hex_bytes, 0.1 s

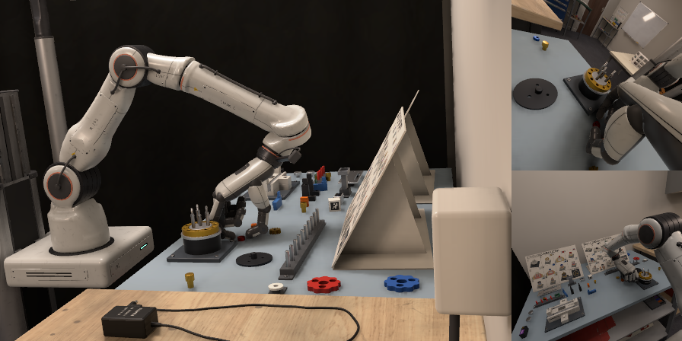R -74 422 1360, -4 100 -1, -99 -4 -14, 9, tips 24 45 155, 25 89 156, 9 61 105, -14 57 94, -30 56 84. Base. Camera 424, -2 19 98, 100 9 0

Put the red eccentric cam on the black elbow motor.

800800800800800800F6D80083F8008027C47F7800800800800800800800800800800800800
